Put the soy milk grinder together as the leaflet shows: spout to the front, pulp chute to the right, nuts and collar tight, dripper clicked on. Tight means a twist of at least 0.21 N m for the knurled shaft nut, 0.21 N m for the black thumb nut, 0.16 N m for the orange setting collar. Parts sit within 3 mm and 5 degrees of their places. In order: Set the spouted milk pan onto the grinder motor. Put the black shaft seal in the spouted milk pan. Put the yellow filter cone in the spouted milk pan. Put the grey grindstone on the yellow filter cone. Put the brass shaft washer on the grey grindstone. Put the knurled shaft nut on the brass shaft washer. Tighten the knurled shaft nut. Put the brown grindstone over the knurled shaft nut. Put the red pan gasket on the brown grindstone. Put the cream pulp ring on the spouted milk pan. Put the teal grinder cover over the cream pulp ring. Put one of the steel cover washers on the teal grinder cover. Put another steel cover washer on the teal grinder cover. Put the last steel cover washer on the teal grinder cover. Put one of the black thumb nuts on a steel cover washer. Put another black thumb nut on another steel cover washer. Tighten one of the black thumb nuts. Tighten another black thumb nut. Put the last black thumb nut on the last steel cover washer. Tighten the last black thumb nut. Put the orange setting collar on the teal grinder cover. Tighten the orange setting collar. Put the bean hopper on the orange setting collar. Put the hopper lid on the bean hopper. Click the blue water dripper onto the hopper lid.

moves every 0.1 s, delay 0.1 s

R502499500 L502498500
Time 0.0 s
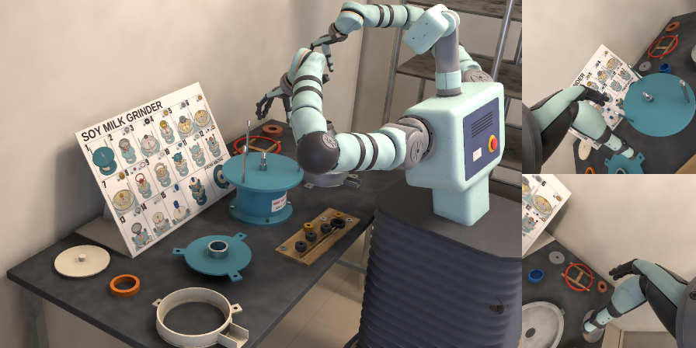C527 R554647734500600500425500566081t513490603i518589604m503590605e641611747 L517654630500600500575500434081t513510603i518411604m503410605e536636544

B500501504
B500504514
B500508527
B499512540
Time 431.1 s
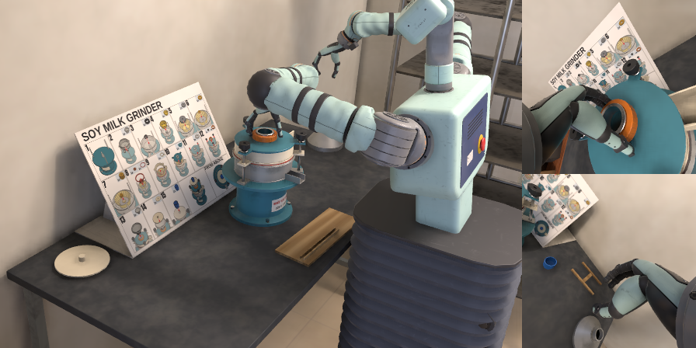C527 R562656741500600500408500538039t512513604i520565605m505565606e656608718 L511676660500600500599500486071t513506605i520422605m505422605e509617587

L501499499500529500500t500483502i499509500m500508499
L501499499500549499500
L500499498501557499500i499510500m500510499
L501499498501559500500t501486501
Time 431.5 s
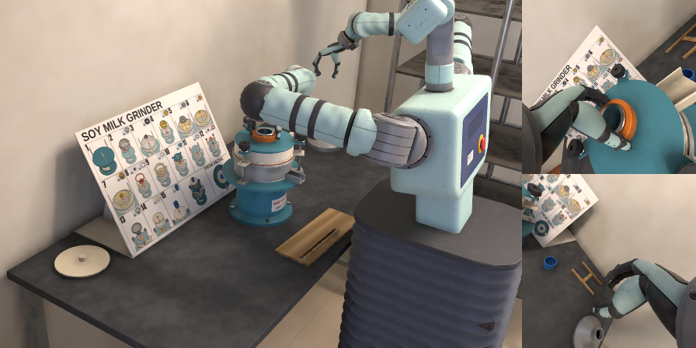C527 R562656740500600500408500538039t512513604i520565605m505565606e656608718 L511676660501600499579498439066t513501605i520423605m505422605e501627573

L501499499501558500500
L501498499501558499500
L501498498501558499500
L501498499501558500500
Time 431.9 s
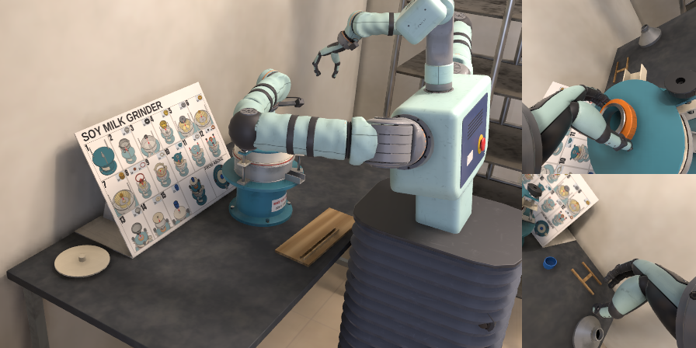C527 R562656741500600500408500538039t512513604i520565605m505565606e656608718 L511676660500600498503498400066t513502605i520423605m505423605e499636564

L501498499500558499500
L501498498500558499500
L501498498500558499500t498485501i500509501m500508500
L501498498500553499500t499490501i500506501m500505500
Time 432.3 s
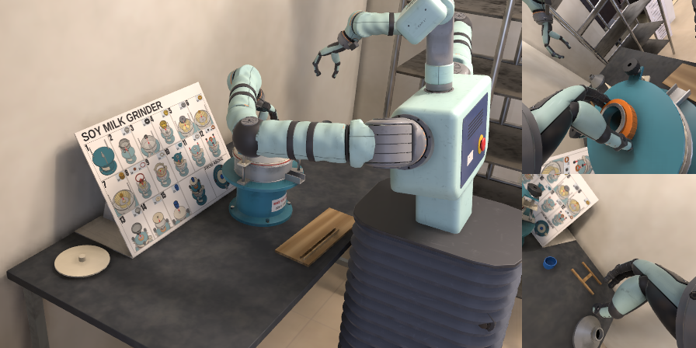C527 R562656741500600500408500538039t512513604i520565605m505565606e656608718 L511676660499600499425499434066t514502605i520423605m505423605e504640578

L501498499501534500500t500498500i500501500m500501500
L501498499500516500500t500501500i499499500m500499500
L501497498499508500500t500501501i499498500
L501498498500498501500t499502500i500498500m500498500
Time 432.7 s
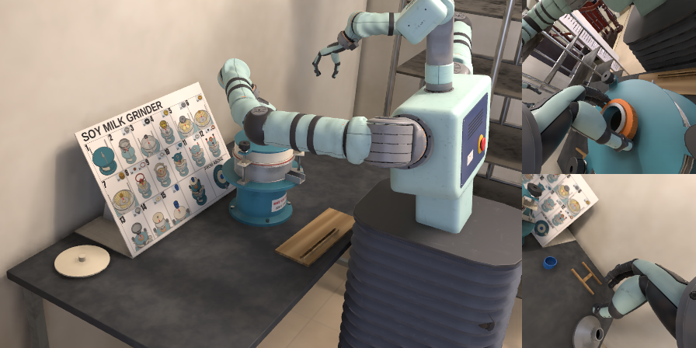C527 R562656740500600500408500538039t512513604i520565605m505565606e656608718 L511676659500600500404500472069t514504605i520422605m505422605e508639587

L501499499500473501500t499501500i500498500m500497500
L500499499499451500500t499503499i500492500m500491500
L499498498500443500500t499504499i500490499m500490500
L500498498501442500500t499505499i500493499
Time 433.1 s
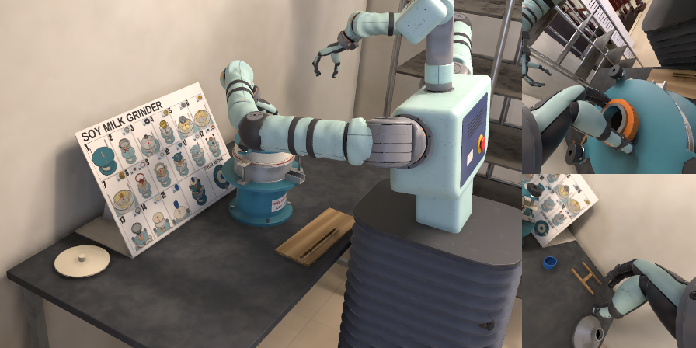C527 R562656741500600500408500538039t512513604i520565605m505565606e656608718 L511676660499600498428498431079t513507604i520415605m505416605e502640572

L501498499502442500500
L501498499501442500500
L501499499501442500500t500501500
L500499499501442500500t500499500
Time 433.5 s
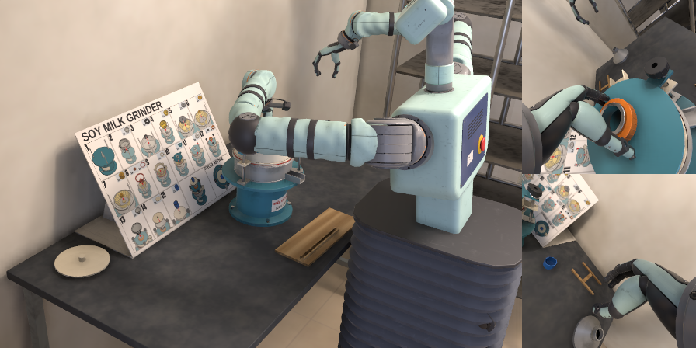C527 R562656740500600500408500538039t512513604i520565605m505565606e656608718 L511676659500600498508498400081t513511603i520411604m505411605e499631565

L500498499501442500500t500499500
L500497499501442501500t500491501i500504501m500504500
L500498499500442501500t500490501i500505501m500505500
L500498499500447501500t500491501i500505501m500505500
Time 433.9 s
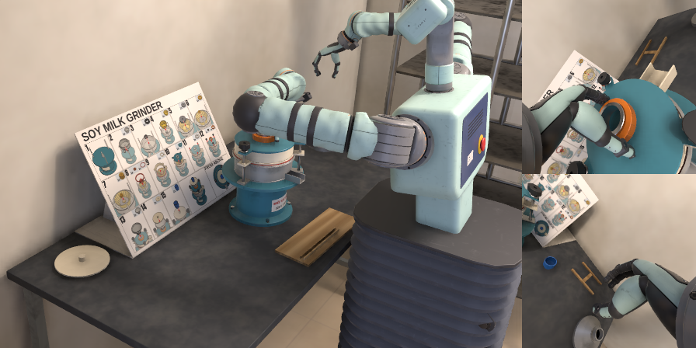C527 R562656740500600500408500538039t512513604i520565605m505565606e656608718 L511677659502600499582498442080t513506604i520413605m505413605e504621578

L500497498500464502500t500493500i500505500m500505500
L500497498500488502500t500498500i500505500m500505500
L499498498500521501500m500505500
L499498499499547500500i500504500m500505500
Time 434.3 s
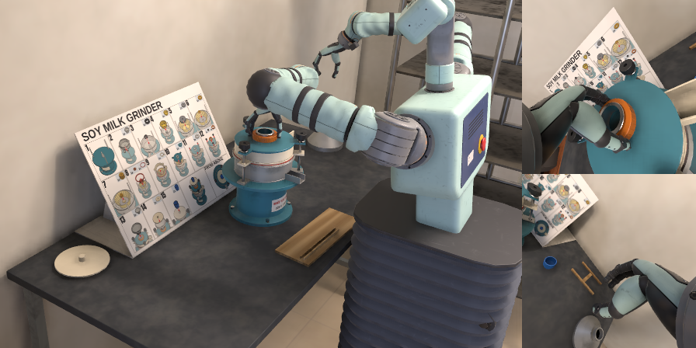C527 R562656741500600500408500538039t512513604i520565605m505565606e656608718 L511676660501600500597499475069t512500604i520420605m505419605e506618582

L499498498500557500500t499493500i500501500m500501500
L500499498501558500500t499485501i500503501m500503500
L501498499501558500500t499479500i500506501m500506500
L500498499500558500500i500508501m500508500
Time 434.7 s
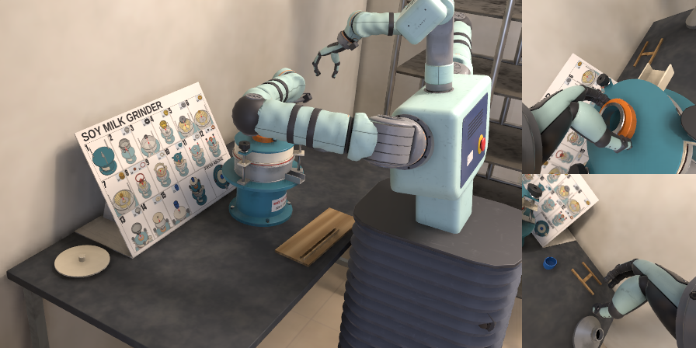C527 R562656740500600500408500538039t512513604i520565605m505565606e656608718 L511676659500600498546498411066t514499604i520420606m505420605e499630566

L499499500501558500500
L499498501501558499500m501508500
L500498500501559499500t498481500
L501498500501559499500
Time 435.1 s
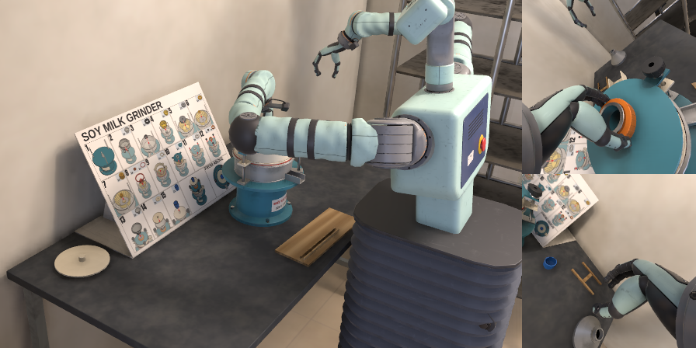C527 R562656740500600500408500538039t512513604i520565605m505565606e656608718 L511676659499600498461498408065t514499605i521421606m505421605e500638568

L502498500500558499500
L502498500500551499500
L502498500501530499500
hold
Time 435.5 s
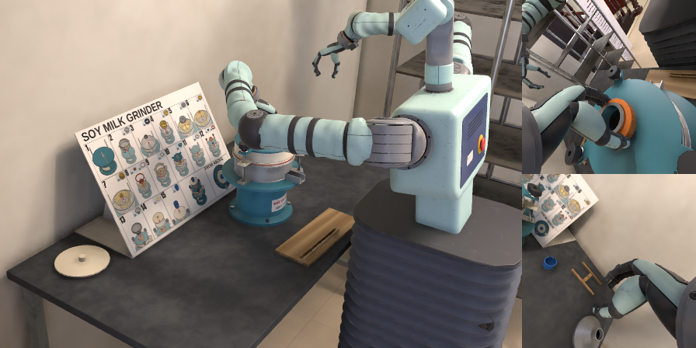C527 R561656741500600500408500538039t512513604i520565605m505565606e656608718 L511676659500600500407500462065t513499605i521421606m506421605e506639584

hold
hold
L502498500500504500500t499487500i499504500m500505500
L503498500500508500500t500497500i500501500m500501500
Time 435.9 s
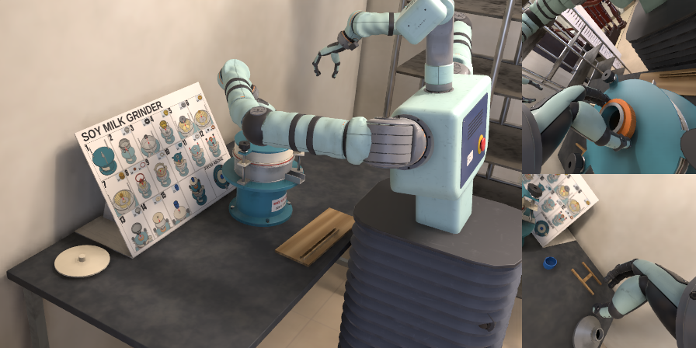C527 R562656740500600500408500538039t512513604i520565605m505565606e656608718 L511676659499600500406499466065t513499605i521421606m506421605e507638585

L502498500500508500500t500501500i500499500m500499500
L502498500500502500500t500501500i500498500m500498500
L502498499500478500500t499501500i500498500m500497500
L501498499500454500500t499501500i500497500m500497500
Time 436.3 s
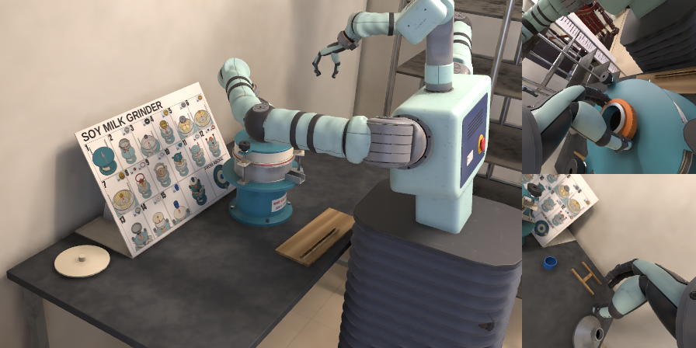C527 R562656741500600500408500538039t512513604i520565605m505565606e656608718 L511676660499600499405499468070t514503604i521420606m506420605e506639583

L500498498501445500500t500505500i500495500m500493500
L500498498501442500500t501508499i499494499m500493500
L500498498501442500500t500506499i499495499
L501499499502442500500
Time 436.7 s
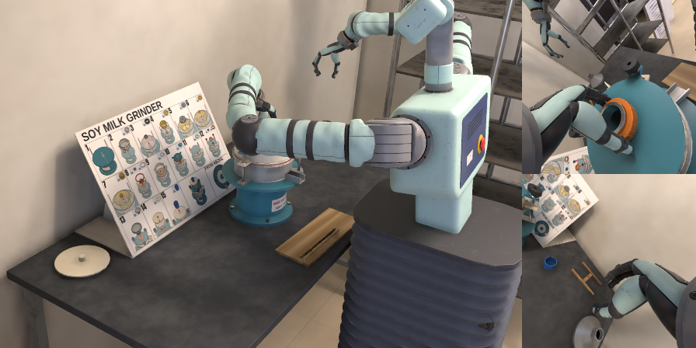C527 R562656740500600500408500538039t512513604i520565605m505565606e656608718 L511676659499600497461497408081t513509604i520414605m506412606e500636566

L501499500502442499500
L501498499501442499500
L500498499501442500500
L499498499501442501500t500498501i500503501m500502500
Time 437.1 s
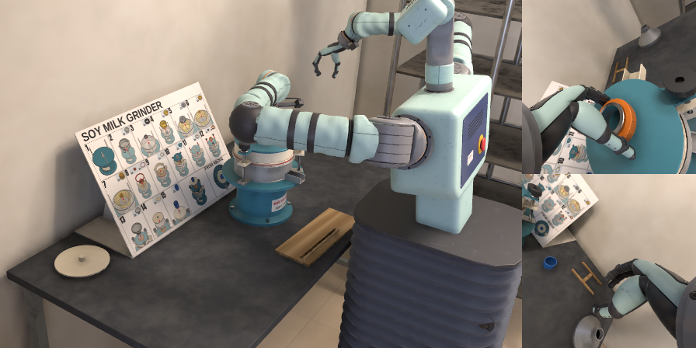C527 R562656740500600500408500538039t512513604i520565605m505565606e656608718 L511677659502600499546498411081t513510603i520412605m506411606e500625569

L499498499500442501500t500496501i500505501m500504500
L500498498499444501500t500495501m500504500
L500497498499460502500t500495501i500504500m500504500
L500496499500482502500i500503500m500504500
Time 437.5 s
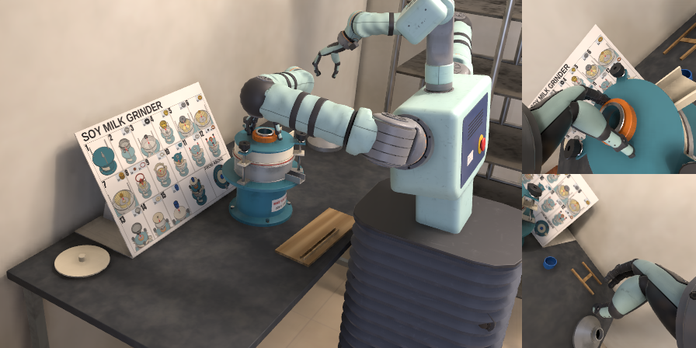C527 R562656741500600500408500538039t512513604i520565605m505565606e656608718 L511677660502600500596498473079t513507604i520417606m506415605e508616585

L500498498500515501500t500500501i500504500m500504500
L500499498499543500500t500502500i500504500m500505500
L500499498500555500500m500505500
L500499498501559500500i500498500m500505500
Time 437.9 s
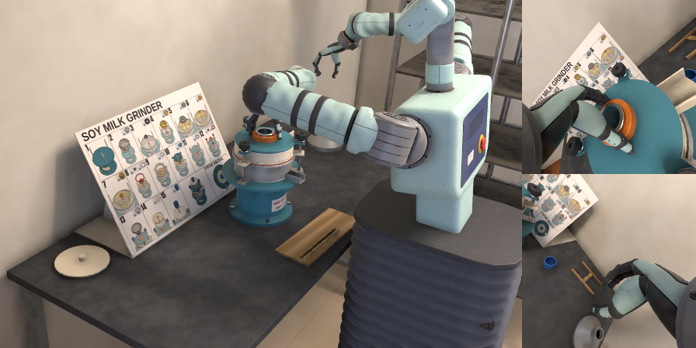C527 R562656740500600500408500538039t512513604i520565605m505565606e656608718 L511677660501600499582498443073t513506605i520421606m506420605e502623574

L501499499501559500500t500499500i500499500m499500500
L502498499501559500500t500492502i500503500m500503500
L502498499501559500500t500485503i500507501m500506500
L500498499501558499500t500483502i500509500m500508499
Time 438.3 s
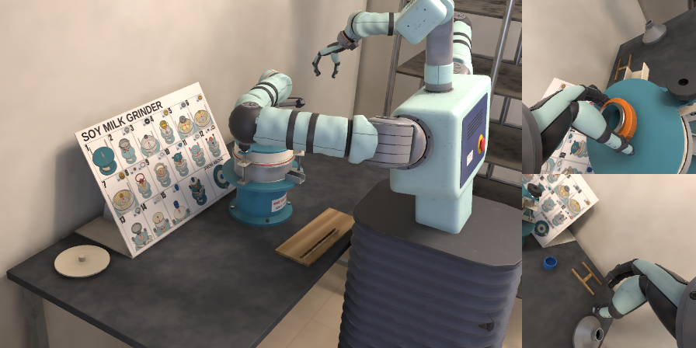C527 R562656740500600500408500538039t512513604i520565605m505565606e656608718 L511677660500600498508498400070t513503605i520421606m505421605e499632564

L500498499501558499500
L501498499501559499500i499507500m500508499
L501498499501558499500
L501498499501555499500t499490501i499506501m500506500
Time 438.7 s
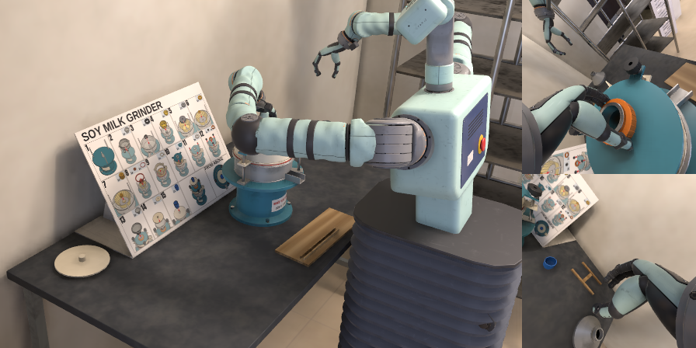C527 R562656740500600500408500538039t512513604i520565605m505565606e656608718 L511677659499600499428499431066t514501606i520422605m505422605e503639576

L502497499501538499500t499497500i500502500m500502500
L502497499500520500500t500501500i500499500m500499500
L501498499500509501500i500498500m500498500
L501498499500501501500t499501500i500497500m500497500
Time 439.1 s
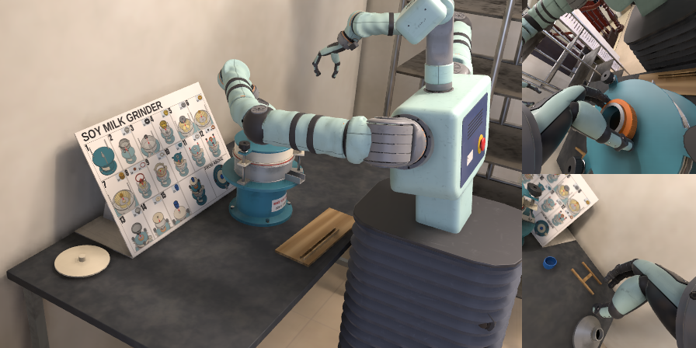C527 R562656741500600500408500538039t512513604i520565605m505565606e656608718 L511677659500600500404500472070t515504605i520422605m505422605e508638586

L501498499499478500500t499501500i500497500m500497500
L500499499499455500500t498502499i500493500m500493500
L499499498500444500500t499504499m500491500
L500498498501442500500t499505498i500494499
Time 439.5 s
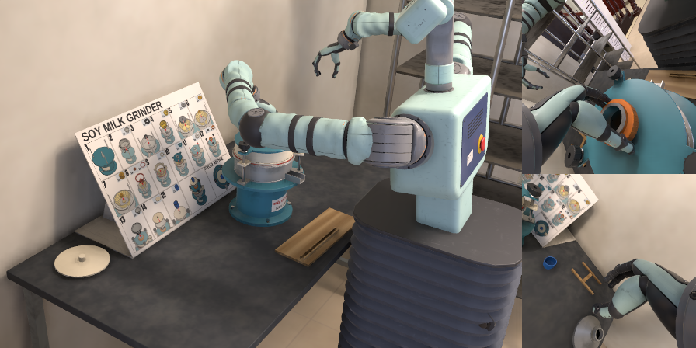C527 R562656741500600500408500538039t512513604i520565605m505565606e656608718 L511677660499600498425498434078t513506605i520415605m505416605e502639573

L501498498502442500500
L501498499502442500500
L501498499501442500500
L500499499501442500500
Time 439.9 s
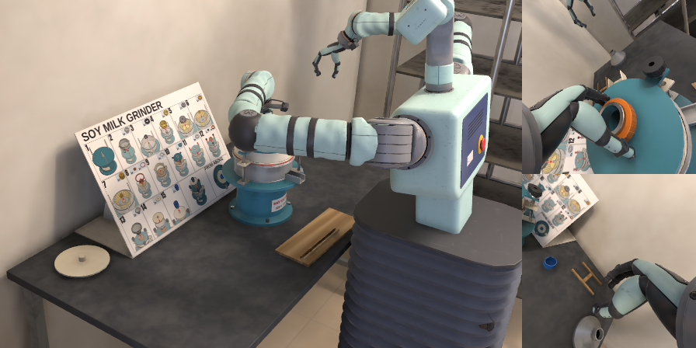C527 R562656740500600500408500538039t512513604i520565605m505565606e656608718 L511677660500600498503498400081t513510603i520411604m505411605e499629565

L499499499501442500500t500500501
L499498499501442501500t500491502i500502501m501503500
L500497498500442501500t500489502i500504501m501505500
L500497498500445501500t500495501i500505501m500505500
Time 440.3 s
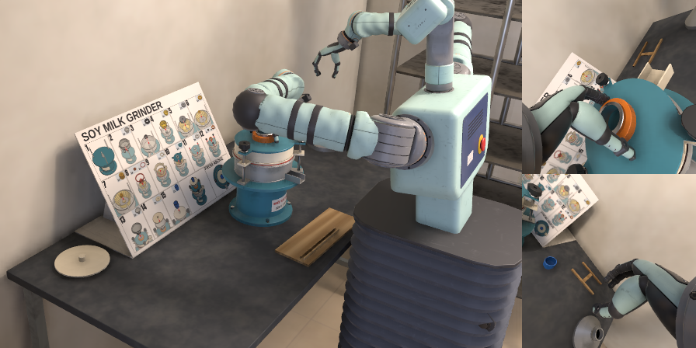C527 R562656740500600500408500538039t512513604i520565605m505565606e656608718 L511677660502600500579498439081t512508604i520412605m505412605e504619578

L500497499500460502500t501500500i500504500m500505500
L500498499499478502500t501503500i500497499m500505500
L500498498499490501500m500505500
Lm500505500
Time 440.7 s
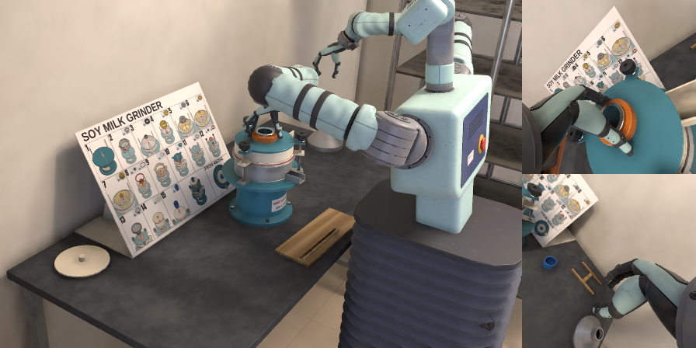C527 R562656741500600500408500538039t512513604i520565605m505565606e656608718 L511677660501600500599499485076t513507604i520417606m506419605e510613587

Li500496499m500505500
Lm500505500
Lt500495501i500499499m500502500
Lt500488503i500503501m500504500
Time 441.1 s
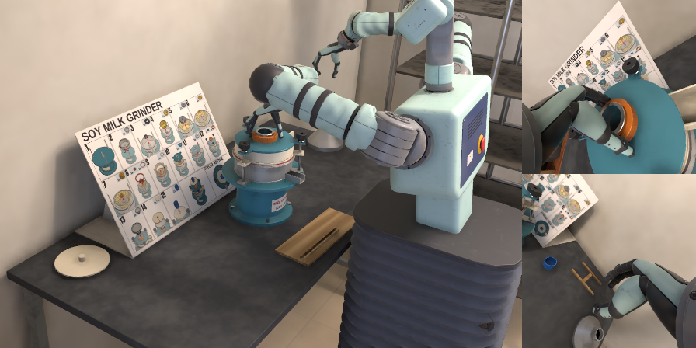C527 R562656740500600500408500538039t512513604i520565605m505565606e656608718 L510677659500600500599500486078t513508604i520414605m506422605e510613587

L501499499500501500500t500482503i500507502m500507500
L501499499500518500500t500484502i500507502m500508500
L500499499500541499500m500509499e479520469
L500499499500554499500m500511499
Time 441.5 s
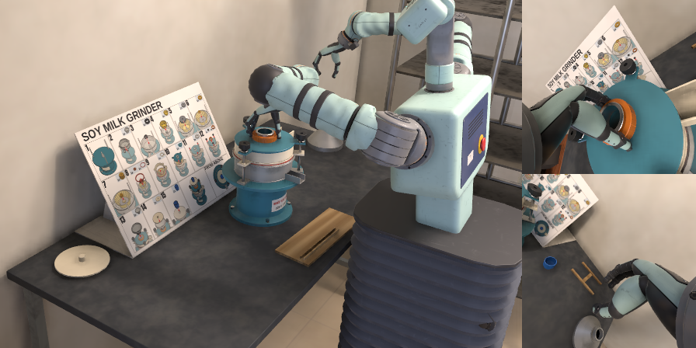C527 R562656741500600500408500538039t512513604i520565605m505565606e656608718 L511677660501600499594499467068t512500606i520419607m505421606e505617581

L500499498501558500500t501488501
L500499499501558500500
L501499499500558499500
L501499499500558499500
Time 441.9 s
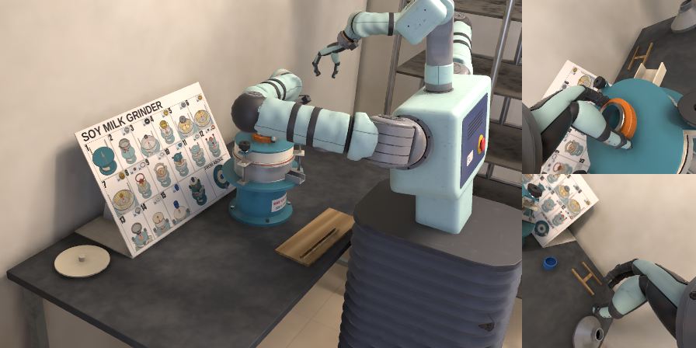C527 R561656740500600500408500538039t512513604i520565605m505565606e656608718 L511677659500600498536498407067t514501606i520419607m505422605e499628566

L501499499501558499500
L501499499501558499500
L501499499500558499500t498487501i499502500m501509499
L502498499500558499500
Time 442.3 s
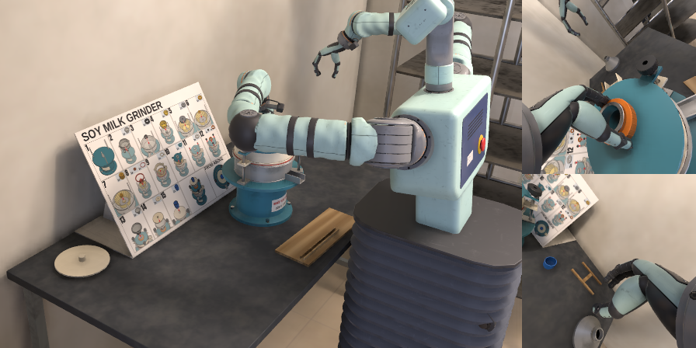C527 R562656740500600500408500538039t512513604i520565605m505565606e656608718 L511677659499600499451499413067t514501606i520419607m505422605e501637570

L502498499500558499500t498489501
L502498498500543500500t499495501i500501500m500504500
L502498498500524500500t501500500i500499500m500499500
L501498498499511500500t501500500m500498500
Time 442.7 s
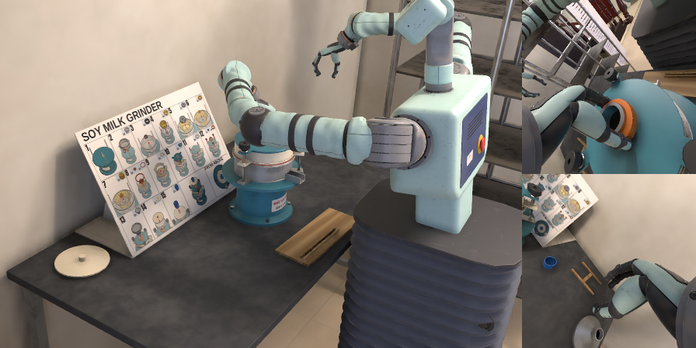C527 R562656741500600500408500538039t512513604i520565605m505565606e656608718 L511677659500600501405500467069t513503605i520420607m505423605e507638585

L501498498499505501500i500497499m500497500
L501499499499486501500t499500500m500497500
L500499499499460501500t499502500m500496500
L499499498500446501500t500502500
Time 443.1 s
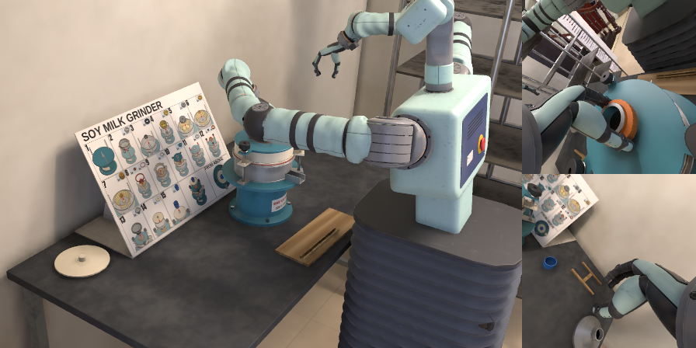C527 R562656741500600500408500538039t512513604i520565605m505565606e656608718 L511677660499600499410499457073t514505605i520420607m505420605e504638579

L499499498501442500500i500497499
L499499498501441500500m500499500e488481466
L500499499501441500500t500499500i500497499
L500500499501442500500i500497499
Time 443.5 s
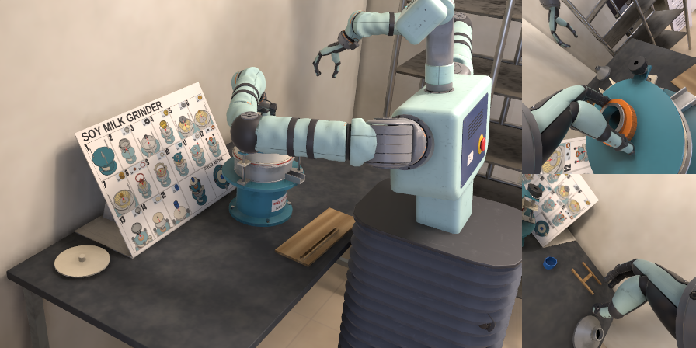C527 R562656740500600500408500538039t512513604i520565605m505565606e656608718 L511677660499600498475498403076t514506605i520419607m505417605e499631565

L500499498501442500500i500497499
L499499498501442500500
L499499498501442501500t499500500i499493498m501501500
L499498498500442501500t499495500i499494498m501505500
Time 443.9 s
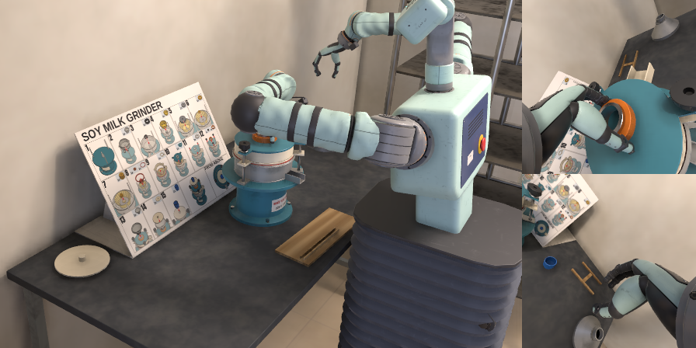C527 R562656741500600500408500538039t512513604i520565605m505565606e656608718 L511677660502600499559498419075t514505605i521418606m505417605e502620572

L499498498500442501500m500505500
L500497498500455502500i500499500m500505500
L500497499500474502500t500501500i500501500m500501500
L500498499500504501500t501494501i500505502m500503500
